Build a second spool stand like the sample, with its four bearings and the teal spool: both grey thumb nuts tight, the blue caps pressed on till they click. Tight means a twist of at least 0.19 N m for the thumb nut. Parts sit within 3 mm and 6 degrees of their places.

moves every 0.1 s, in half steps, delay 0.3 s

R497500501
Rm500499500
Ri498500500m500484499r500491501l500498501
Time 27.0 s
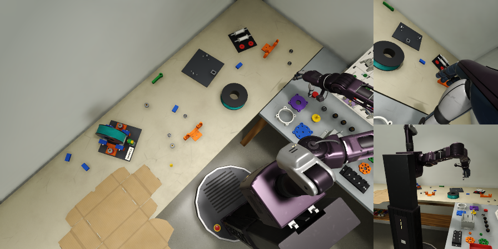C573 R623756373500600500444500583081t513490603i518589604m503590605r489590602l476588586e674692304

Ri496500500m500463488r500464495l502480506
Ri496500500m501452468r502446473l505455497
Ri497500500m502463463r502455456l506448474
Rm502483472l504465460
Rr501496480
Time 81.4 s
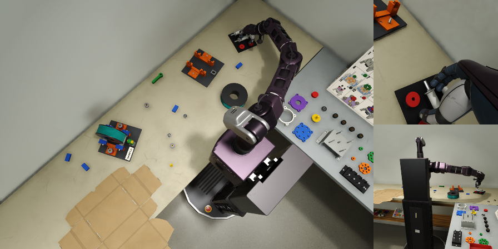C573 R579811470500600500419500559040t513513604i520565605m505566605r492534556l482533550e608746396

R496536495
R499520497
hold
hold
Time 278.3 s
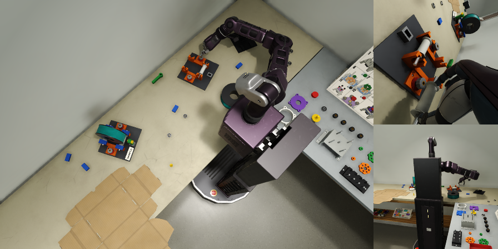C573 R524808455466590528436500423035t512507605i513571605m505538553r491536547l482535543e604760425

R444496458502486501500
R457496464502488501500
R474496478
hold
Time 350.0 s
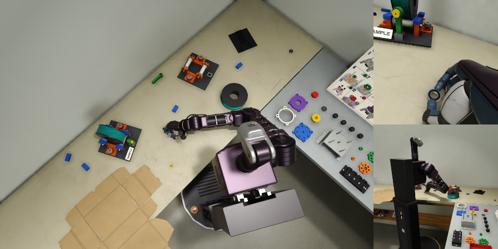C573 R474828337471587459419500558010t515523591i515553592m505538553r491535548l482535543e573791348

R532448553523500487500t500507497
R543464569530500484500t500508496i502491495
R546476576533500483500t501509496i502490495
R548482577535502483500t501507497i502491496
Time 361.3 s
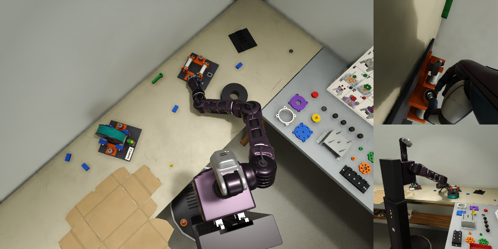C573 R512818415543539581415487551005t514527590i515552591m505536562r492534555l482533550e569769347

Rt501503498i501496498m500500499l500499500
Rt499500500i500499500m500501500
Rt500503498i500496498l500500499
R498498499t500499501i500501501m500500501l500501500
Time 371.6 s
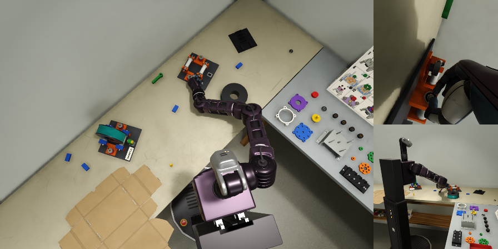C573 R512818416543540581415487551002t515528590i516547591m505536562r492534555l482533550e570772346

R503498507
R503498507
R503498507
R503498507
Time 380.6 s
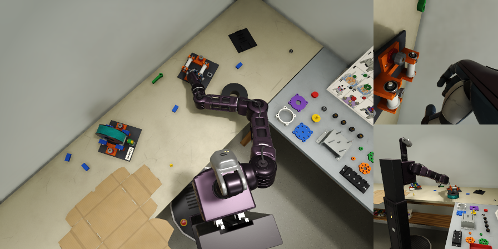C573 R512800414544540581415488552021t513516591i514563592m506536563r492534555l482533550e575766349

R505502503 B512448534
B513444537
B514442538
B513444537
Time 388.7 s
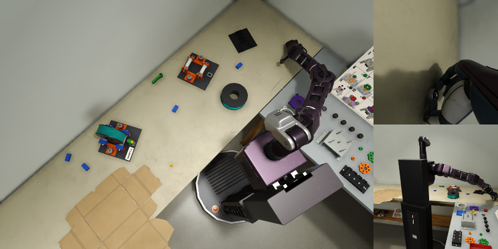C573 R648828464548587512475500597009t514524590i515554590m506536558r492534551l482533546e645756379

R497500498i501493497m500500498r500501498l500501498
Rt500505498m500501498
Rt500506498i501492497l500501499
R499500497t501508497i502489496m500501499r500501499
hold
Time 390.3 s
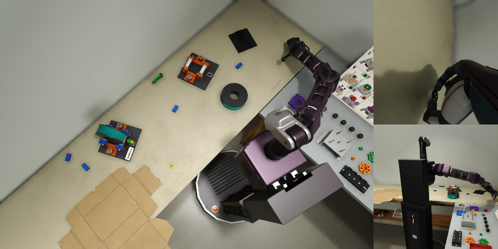C573 R648822464548587512475500597009t514524591i516553591m506538553r491536547l482535543e648753378

R458490472481498536500i502490495
R458490472480498534500
R458490472481496533500
R459492471482496534500
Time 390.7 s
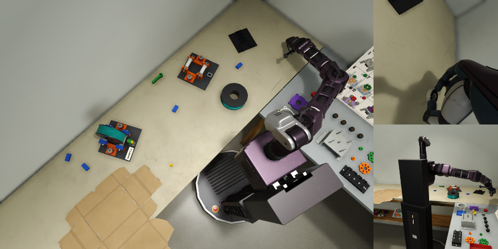C573 R640815458528596502473506596009t514523591i515553591m506538553r491536547l482535543e653748375

R459492471482498534500
R459492471482498534500
R459492471482498534500
R459494471481496536500
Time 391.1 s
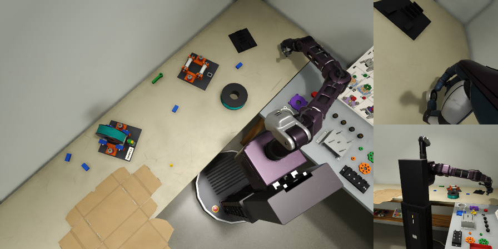C573 R632814453507599491469511595009t514523591i515553591m506538553r491536547l482535543e654747374

R461494472481496533500
R458494472481498533500t500508496i501491495
R458494472481498533500t500504498i501494497r500501499
R458494472482498534500t500503498i501495497
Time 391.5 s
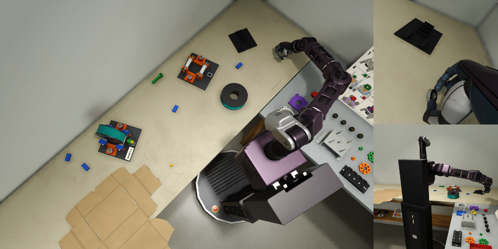C573 R622813446480595477463515592009t514523591i515552591m506538553r491536547l482535543e655747373

R458494472482498534500
R459496471482496534500t500504498r500500501
R459496471482496534500m500500501
R459496471482498534500e489518505
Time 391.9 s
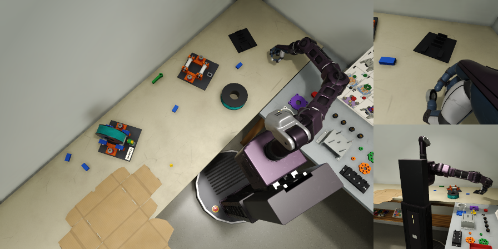C573 R613811440460584464458518589009t514523591i515552591m506538553r491536547l482535543e654750374

R460494474482498531500
R462494475483498529500
R465496477485498526500
R473498480487498523500
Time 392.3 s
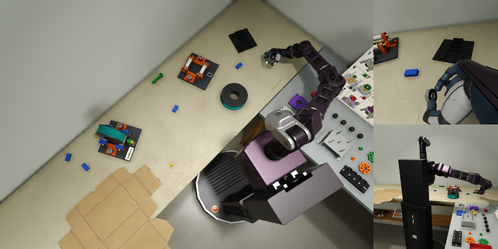C573 R604810434442567454452518586009t514523591i515552590m506538553r491536548l482535543e653754374

R483498486493498514500
hold
hold
hold
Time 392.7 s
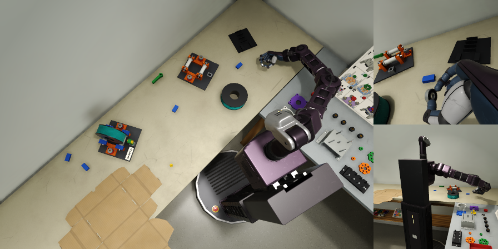C573 R597809430432551447447517583009t514523591i515552590m506538553r491536548l482535543e650758374

hold
hold
R498502499
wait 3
B502499503
B506497514
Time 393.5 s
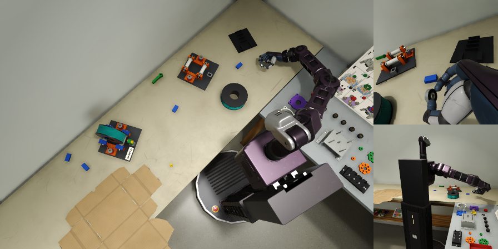C573 R597809430432550446447517583009t514523591i515552590m506538553r491536548l482535543e650759374

B513495528
B520493542
B527491555
B531489564
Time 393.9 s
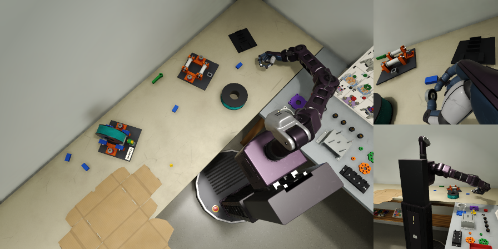C573 R595809431433550445446517582009t514523591i515552590m506538553r491536548l482535543e648759376

B534488570
B535488572
B535488573
B534489570
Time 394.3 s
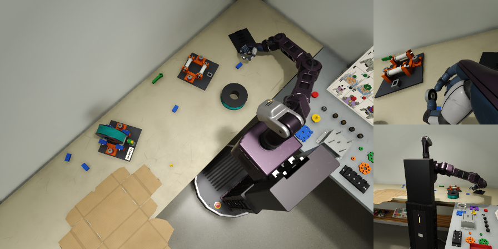C573 R574809441440550437436517575009t514523591i515552590m506538553r491536548l482535543e630759397

B531490563
B525491552
B519493541
B513495527
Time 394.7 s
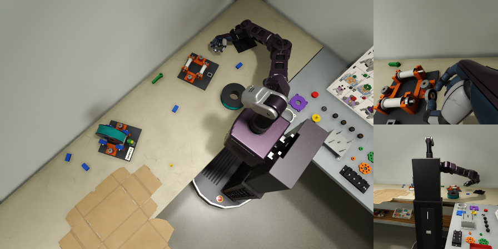C573 R531809453457550425420517557009t514523591i515552590m506538553r491536548l482535543e601759421

B506498512
hold
hold
Rt499503498
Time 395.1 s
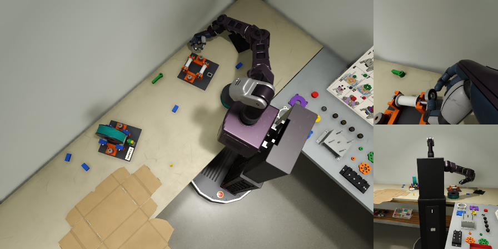C573 R509809455467550420413517547009t514523591i515552590m506538553r491536548l482535543e581758432

hold
hold
R499498497
hold
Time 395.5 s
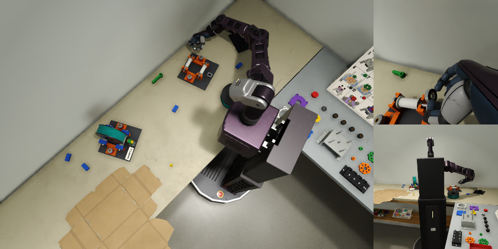C573 R507809455467550420413517546009t514523591i515552590m506538553r491536548l482535543e580759433

hold
hold
R498516496495498504500
R499534494488494507500
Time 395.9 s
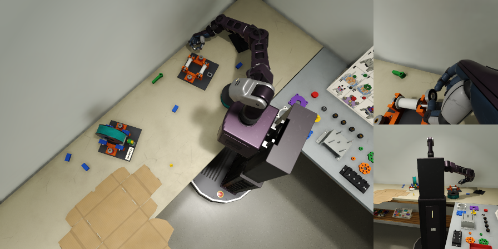C573 R507809455467550420413517546009t514523591i515552590m506538553r491536548l482535543e580759433

R497542491486494507500
R496536492489496505500t500504498
R497528491495498504500t500505497i501494497
R498520492t499503498i500495498r500500499
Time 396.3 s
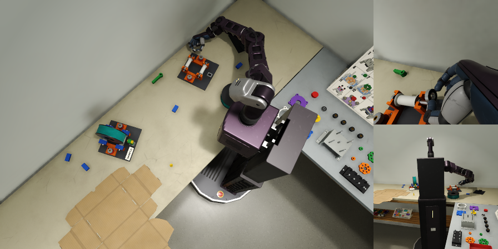C573 R507812455468546417412517544009t514523591i515552590m506538553r491536548l482535543e577762432

R500512493
Ri501495498
Rt500503498
R499498497
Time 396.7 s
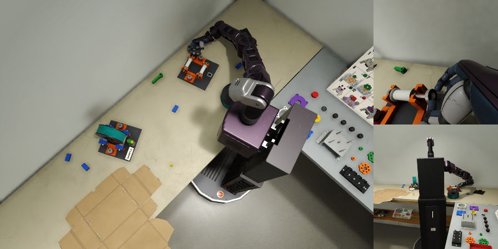C573 R506819453468541414410516541009t514523591i515552591m506538553r491536547l482535543e569768430

hold
R498498496
R496498492499502502500
R495498489499504502500e515510495
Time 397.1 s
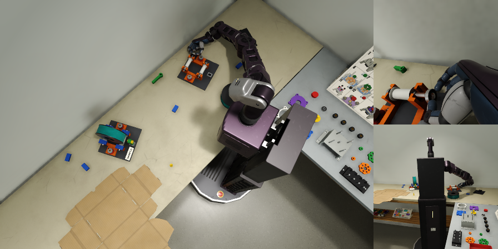C573 R506819453468541414410516541009t513523591i515552591m506538553r491536547l482535543e568769429

R496498488e518510495
R494498487e512506496
R494498487
R494496487
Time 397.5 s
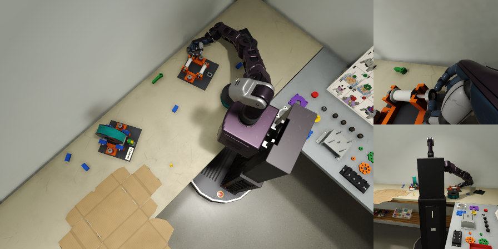C573 R505819452466540415411516542009t513523591i515552591m506538553r491536547l482535543e570770429

R494496487
R495498489
R497498493
hold
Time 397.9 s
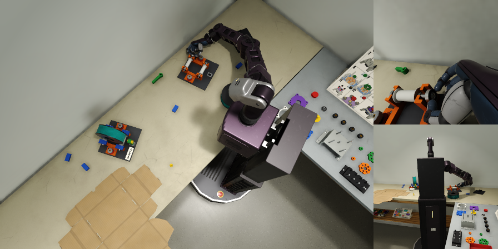C573 R504819450466540415411516543009t513523591i515552591m506538553r491536547l482535543e573770429

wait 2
Rt500502499i500498499
Rt500499500i500499500
Rt500498500i500502500
Rt500495500i500505500
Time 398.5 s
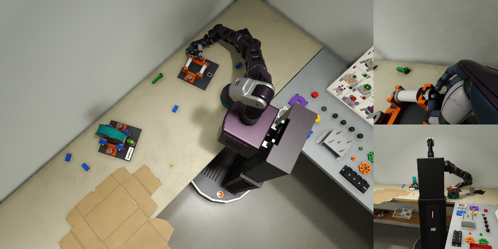C573 R504819449466540415411516543009t513523591i515552591m506538553r491536547l482535543e574770428

hold
Rt500498500i499505501m500499503r500498502l500499503
Rm500500505r500498503
Rm500500505r500498506l500499505
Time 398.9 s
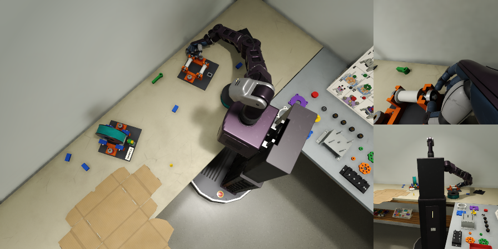C573 R504819449466540415411516543014t513520591i515555591m506538553r491536547l482535543e574770428

R503498502500498500500m500500505
R507496507500496500500m500499504
R506494509500496500500r500500502l500500501
Rm500500502r500500502l501500501
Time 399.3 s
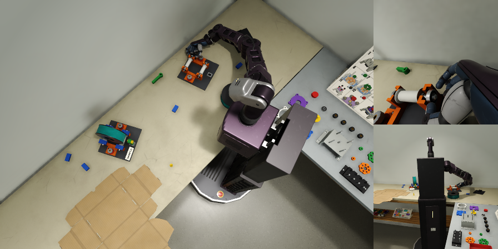C573 R504819449466540415411516542016t513519591i514559592m506537558r491534551l481534547e574770428

hold
hold
Rr500500501l500500501
Rt501506499i500494500l500499501
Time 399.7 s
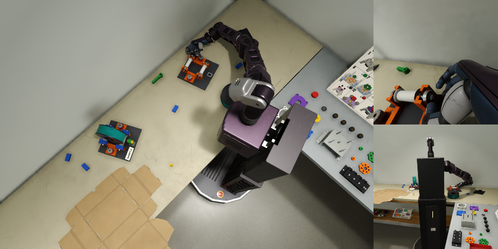C573 R505818451468540414410516541016t513519591i514559592m506537562r492534555l482534549e571770429

Rt501507499i500496499
Rt501507497i501493497m500500499r500500499l500500499
Rt501507500i501495500m499500500r501500500l501500500
Rt500506501r500500501
Rt500499502i500497502m500500501r500500501l500500501
Rt500499500i500497500
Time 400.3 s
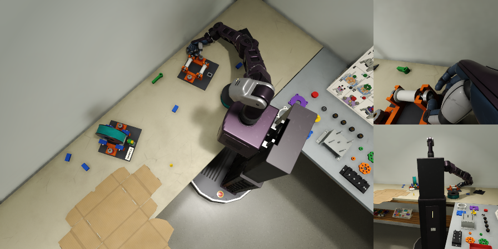C573 R505818451468540414410516541009t514524590i515555591m506537562r492534556l482533550e571770429

Rt500500499
Rt500502498i500496498m500500499r500500499
Rt501509495i502491495m500500498r500500498l501500498
Rt500502499i500498499m500500499r500500499l501500500
